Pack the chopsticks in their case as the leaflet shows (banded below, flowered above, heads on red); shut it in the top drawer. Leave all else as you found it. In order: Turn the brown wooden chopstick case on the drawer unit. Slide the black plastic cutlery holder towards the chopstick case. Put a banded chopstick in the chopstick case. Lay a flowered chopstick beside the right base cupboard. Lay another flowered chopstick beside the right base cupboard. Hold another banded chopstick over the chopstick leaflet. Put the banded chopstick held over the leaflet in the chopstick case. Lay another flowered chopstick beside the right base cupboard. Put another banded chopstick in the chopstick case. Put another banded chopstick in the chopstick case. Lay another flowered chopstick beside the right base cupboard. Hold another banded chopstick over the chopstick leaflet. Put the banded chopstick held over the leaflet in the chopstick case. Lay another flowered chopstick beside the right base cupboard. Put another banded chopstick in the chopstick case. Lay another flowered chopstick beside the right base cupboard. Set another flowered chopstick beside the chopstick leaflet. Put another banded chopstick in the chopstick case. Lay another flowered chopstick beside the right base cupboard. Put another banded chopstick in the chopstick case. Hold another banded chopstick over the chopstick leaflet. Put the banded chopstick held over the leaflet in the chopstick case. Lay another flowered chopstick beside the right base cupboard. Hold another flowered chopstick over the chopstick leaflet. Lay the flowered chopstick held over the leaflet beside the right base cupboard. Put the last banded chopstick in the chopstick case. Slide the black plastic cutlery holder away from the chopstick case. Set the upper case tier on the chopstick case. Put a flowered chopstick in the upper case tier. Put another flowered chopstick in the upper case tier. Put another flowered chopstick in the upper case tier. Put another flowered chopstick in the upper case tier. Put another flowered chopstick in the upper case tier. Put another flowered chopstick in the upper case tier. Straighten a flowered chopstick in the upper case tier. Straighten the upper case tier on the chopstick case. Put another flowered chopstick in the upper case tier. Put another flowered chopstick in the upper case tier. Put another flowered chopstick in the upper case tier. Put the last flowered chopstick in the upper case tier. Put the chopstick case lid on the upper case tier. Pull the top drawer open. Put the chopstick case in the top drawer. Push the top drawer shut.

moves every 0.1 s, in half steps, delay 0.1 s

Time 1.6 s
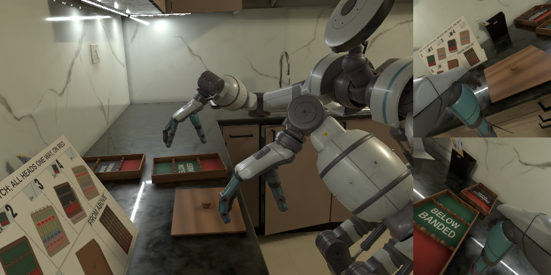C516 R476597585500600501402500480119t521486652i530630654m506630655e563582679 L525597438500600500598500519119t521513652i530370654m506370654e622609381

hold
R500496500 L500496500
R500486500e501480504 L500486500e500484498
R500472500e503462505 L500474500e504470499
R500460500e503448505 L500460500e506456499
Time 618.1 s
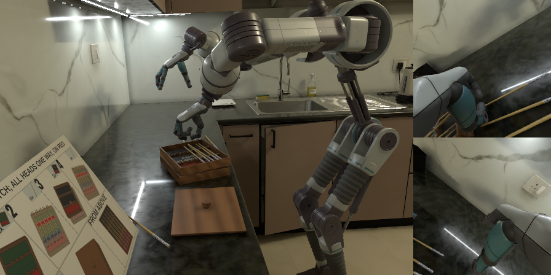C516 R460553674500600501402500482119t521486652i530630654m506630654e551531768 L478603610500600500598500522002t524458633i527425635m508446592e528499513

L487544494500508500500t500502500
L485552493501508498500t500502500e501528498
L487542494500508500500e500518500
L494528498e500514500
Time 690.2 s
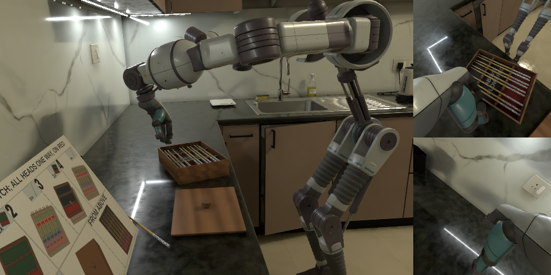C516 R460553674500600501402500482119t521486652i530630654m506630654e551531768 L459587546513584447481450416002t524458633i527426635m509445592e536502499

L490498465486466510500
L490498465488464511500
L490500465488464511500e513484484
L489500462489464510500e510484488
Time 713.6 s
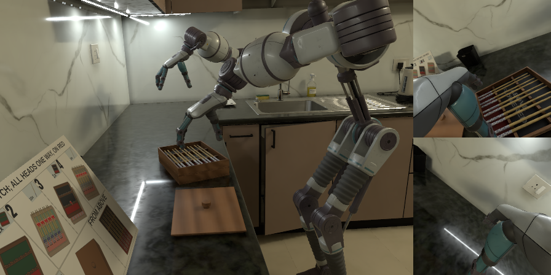C516 R460553674500600501402500482119t521486652i530630654m506630654e551531768 L492581537496600509591500540119t521513652i534370654m509370654e590495456

L499498487492508490500t500491502i500506501m500504500
L497496475484516480500t500488502i500509501m500508501e485470509
L495494468481520474500t500485502i500512501m500511501
L496496469482522472500t500487500i500511500m500512500
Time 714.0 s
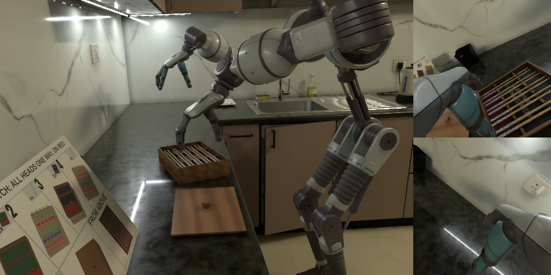C516 R460553674500600501402500482119t521486652i530630654m506630654e551531768 L492581534505600502594494534108t521505653i533378655m509375655e589493457

L499498468485522471500t500489500i500511500m500511500
L497496467489524474500t500491500i500510500m500511500
L498496466491526473500t500491500i500511500m500511500
L498496466493526474500t500490500i500511500m500511500
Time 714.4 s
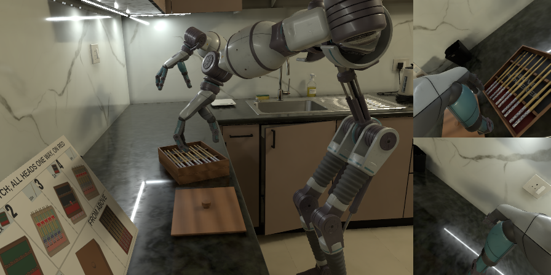C516 R460553674500600501402501482119t521486652i530630654m506630654e551531768 L492580526524597490596478519080t521491654i533391655m509389655e585488459

L498498466496526473500t500490500i500511500m500511500e487480508
L496500466497528475500t500491500i500510500m500511500
L497500465499530476500t500499500i500505500m500505500
L500502464501530477500t500499500i500504500m500505500
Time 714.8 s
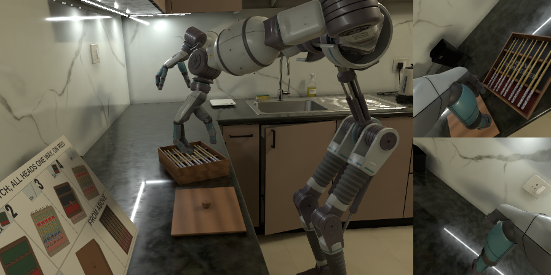C516 R460553674500600501402500482119t521486652i530630654m506630654e551531768 L493580519538590481592461501056t521480654i533405655m509403655e583484460

L500500464504530479500t500498500m500503500
L501500465506530480500i500501500
L502502463509532482500i500502500
L502502463511532483500t500495499i500503499m500503499
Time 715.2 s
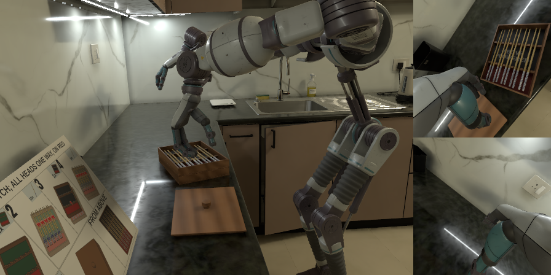C516 R460553674500600501402500482119t521486652i530630654m506630654e551531768 L493580511546585474583448480051t521478654i533407655m509406655e582485461

L501502462513532484500t500499500i501500500m501500500
L502502463513532487500i500499500e501508498
L502504463515532488500m500499500e501508498
L502504463515532491500i500499500e505512496
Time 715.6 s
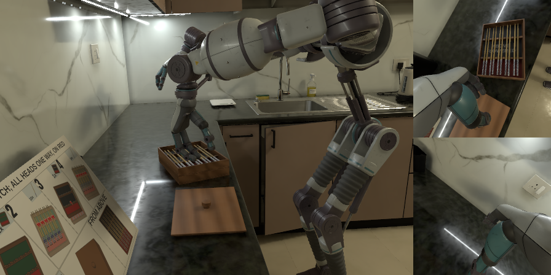C516 R460553674500600501402500482119t521486652i530630654m506630654e551531768 L494580504548582470570443456049t521477653i534408655m509407655e582487460

L502504463519532493500e509518494
L505504463519532496500e512514493
L505502463520532499500e512514493
L505502463519532500500
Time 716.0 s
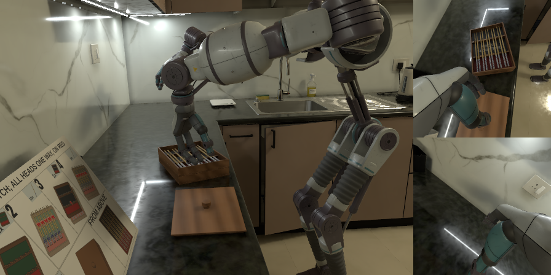C516 R460553674500600501402500482119t521486652i530630654m506630654e551531768 L494581496544584470555448434050t521477654i534407655m509407654e584490459

L505506463521530501500
L505506463521530504500
L503504462522530507500
L505506463522528510500
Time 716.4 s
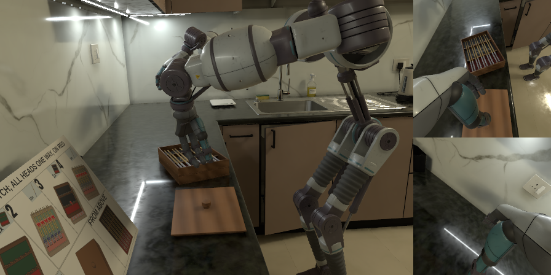C516 R460553674500600501402500482119t521486652i530630654m506630654e551531768 L495582489536590474539461417050t521477654i534407655m509407654e587494457

L507506464521528511500
L507506464522528514500
L507506464521526516500
L507508464520524517500
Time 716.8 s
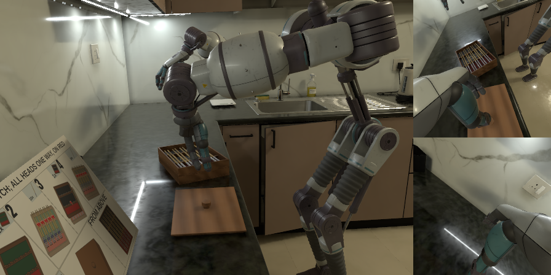C516 R460553674500600501402500482119t521486652i530630654m506630654e551531768 L495583481523596483524478405050t521477654i534407655m509407654e592499455

L506508466520524520500
L507508464520524520500e522512493
L507508467519520519500
L505508474514516519500
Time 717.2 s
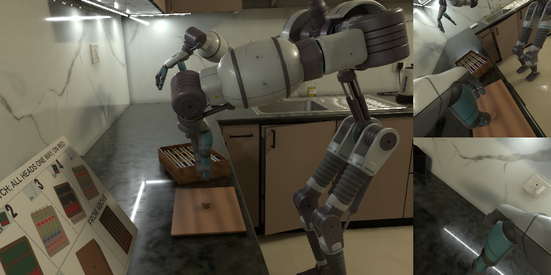C516 R460553674500600501402500482119t521486652i530630654m506630654e551531768 L496585474507600495509494401050t521477654i534407655m509407654e597502453

L503512485507510512500
L502516494
L498514499
L499510502
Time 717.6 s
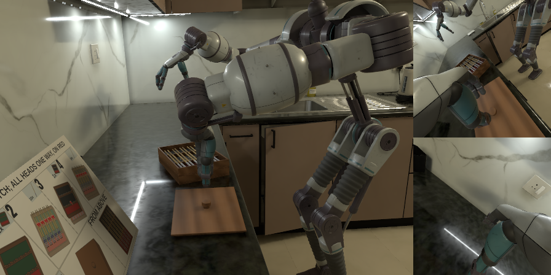C516 R460553674500600501402500482119t521486652i530630654m506630654e551531768 L496587472499600500503500400050t521477654i534407655m509407654e599504453

hold
L500502500
hold
L500502500
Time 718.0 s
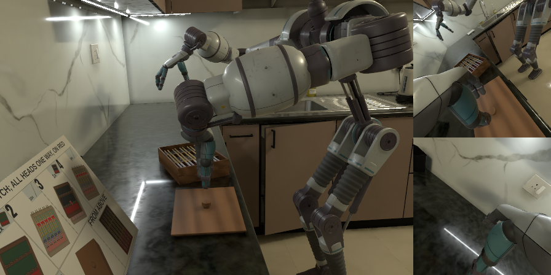C516 R460553674500600501402500482119t521486652i530630654m506630654e551531768 L496588472500600499503499400050t521477654i534407655m509407654e599505453

hold
hold
L500534500501500498500
L500568500e486520507
L502574501503500499500e481522507
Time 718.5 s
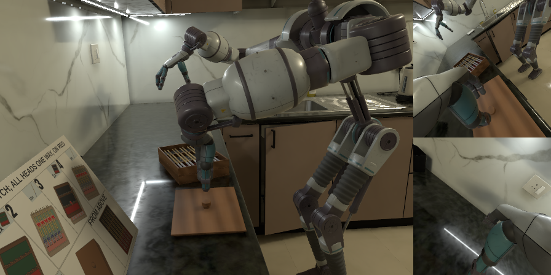C516 R460553674500600501402500482119t521486652i530630654m506630654e551531768 L496593472500600500503500400050t521477654i534407655m509407654e598506453

L498552499
L500534500
L503524499
L502518501
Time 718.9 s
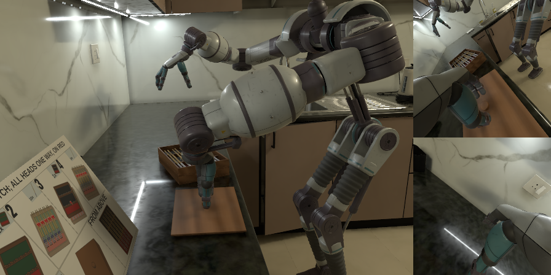C516 R460553674500600501402501482119t521486652i530630654m506630654e551531768 L496603472500600501503501400050t521477654i534407655m509407654e595510454

L500518500
L500512500
hold
L500500500
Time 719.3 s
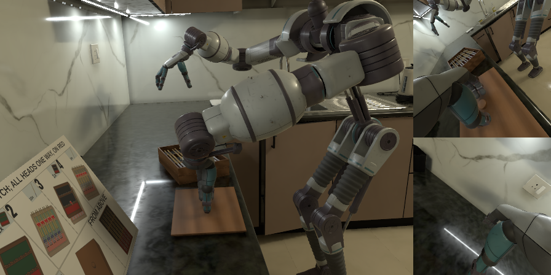C516 R460553674500600501402500482119t521486652i530630654m506630654e551531768 L496606472500600501503501400050t521477654i534407655m509407654e595511455

hold
Lt500497500i500502500m500501500
Lt500494500i500505500m500504500
hold
Lt500495500i500505500m500504500
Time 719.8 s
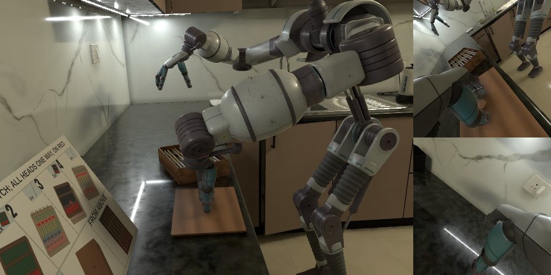C516 R460553674500600501402500482119t521486652i530630654m506630654e551531768 L496606472500600501503501400044t521474654i534410655m509409654e595511455

Lt500495500i500505500m500504500
Lt500495500i500505500m500504500
Lt500495500i500505500m500504500
Lt500495500i500505500m500504500
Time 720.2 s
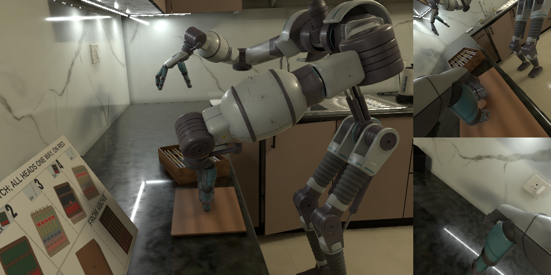C516 R460553674500600501402500482119t521486652i530630654m506630654e551531768 L496606472500600501503501400033t522468654i534416655m509414654e595511455

Lt500495500i500505500m500504500
Lt500495500i500505500m500504500
Lt500495500i500505500m500504500
Lt500500499i500505500m500504500
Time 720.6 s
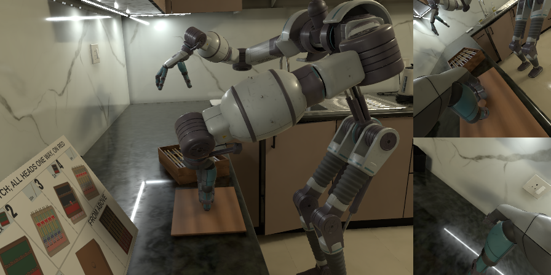C516 R460553674500600501402500482119t521486652i530630654m506630654e551531768 L496606472500600501503501400023t522463654i534422655m509419654e595511455

Li500505500m500504500
Li500506500m500504500
Li499500500m500504500
Lm500505500
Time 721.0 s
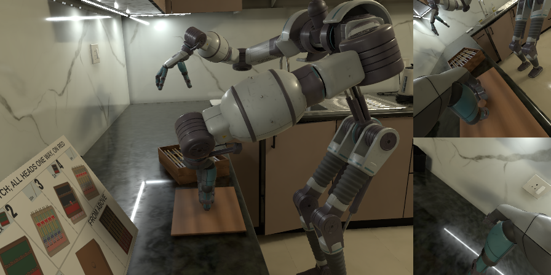C516 R460553674500600501402500482119t521486652i530630654m506630654e551531768 L496606472500600501503501400019t522464653i534427655m509423654e595511455

Lt500498500i499504499m500501500
Lt500492498i499508498m500503498
Lt501487497i499510497m500504497
Li499508498
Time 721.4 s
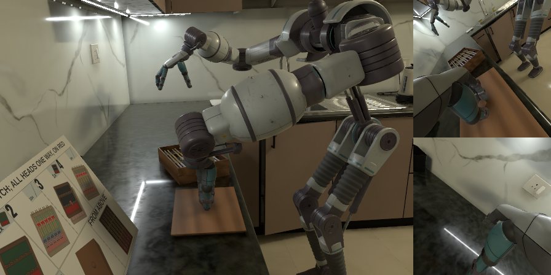C516 R460553674500600501402500482119t521486652i530630654m506630654e551531768 L496606472500600501503501400017t521463653i533428655m509425654e595511455

Lm500504498
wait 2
L500490500
L500480500
L500472500t501488497m500505498
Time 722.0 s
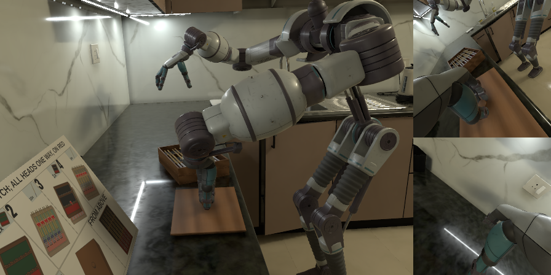C516 R460553674500600501402501482119t521486652i530630654m506630654e551531768 L496605472500600501503501400016t521463653i534428655m509425654e595511455

L498470503500498500500t502486496i499508497m499506498
L492458516t502484496i498509497
L484446532500496500500t502483495m499507497e501476498
L474436547500494500500t502483495i498510497m500508497e493470500
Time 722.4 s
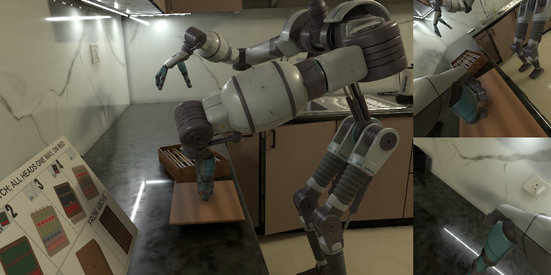C516 R460553674500600501402500482119t521486652i530630654m506630654e551531768 L495598474500600501504501400015t521462653i534429655m508425654e596509454

L470434557500492500500
L466434566500492500500
L465436568500490500500
L463440571500490500500e478478507
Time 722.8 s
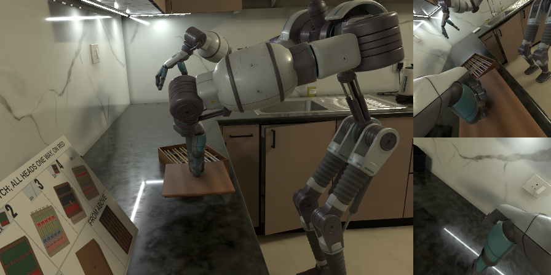C516 R460553674500600501402501482119t521486652i530630654m506630654e551531768 L489585486500600500510500401014t521462653i534429655m509425654e595504454

L461446575502490501500e475476510
L459452581502490501500e468480513
L458460583502490501500e467482514
L457470584500488500500
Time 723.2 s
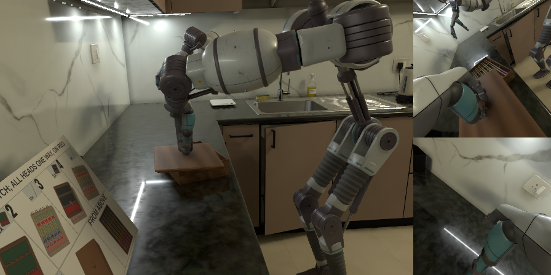C516 R460553674500600501402501482119t521486652i530630654m506630654e551530768 L481574502500600500518500402014t521462653i534429655m509425654e589500456

L456478586500488500500
L456490586502488501500e455494521
L456500586502488501500e450492525
L456510586501490503500e452496526
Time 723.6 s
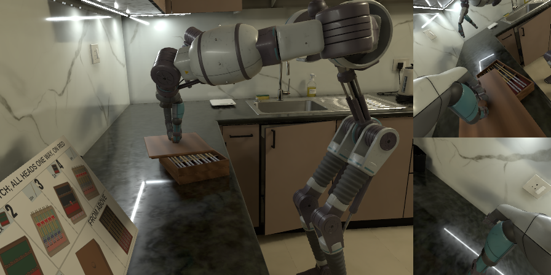C516 R460553674500600501402501482119t521486652i530630654m506630654e551531768 L471571520501600500526500403014t521462653i534430655m509425654e580497460

L456518586501490503500e450500529
L458532583499488502500e445508533
L461538579499488502500e447508535
L464542570501490503500e453512532
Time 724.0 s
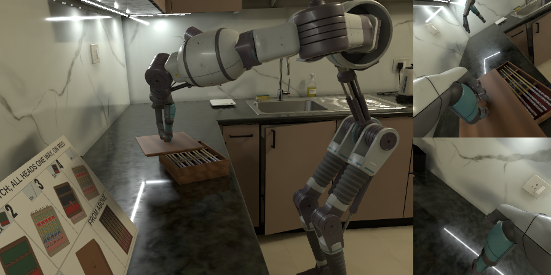C516 R460553674500600501402500482119t521486652i530630654m506630654e551531768 L462576537501600500534499406014t521462653i534430655m509425654e569497467

L472540558502492501500e464516527
L484532532e480514516
L495522511e494510506
L501512498t503483495e500506500
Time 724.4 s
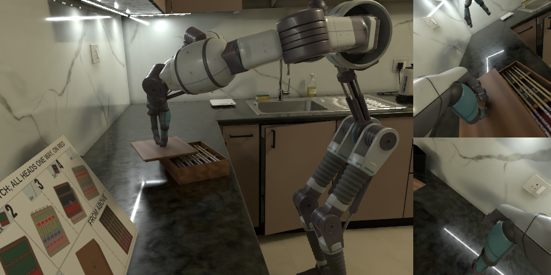C516 R460553674500600501402501482119t521486652i530630654m506630654e551531768 L457584548501600500538500407014t521462653i534430655m509425654e561500473

L502508497e501504498
L501504498
L500502500
hold
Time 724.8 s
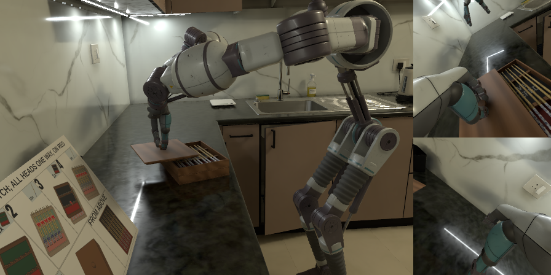C516 R460553674500600501402500482119t521486652i530630654m506630654e551531768 L458586547501600501538500407014t521462653i534429655m509425654e561501473

hold
hold
hold
L528500511502500501500
L555502521
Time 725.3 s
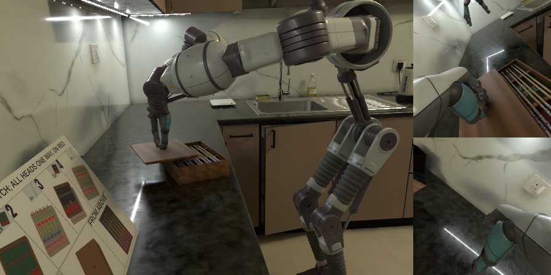C516 R460553674500600501402500482119t521486652i530630654m506630654e551531768 L458586547500600501538500407014t521462653i534429655m509425654e561501473

L572502528504498500500e540492471
L571500530e538490475
L570502528506500499500e537494476
L565504528506500499500e533498478
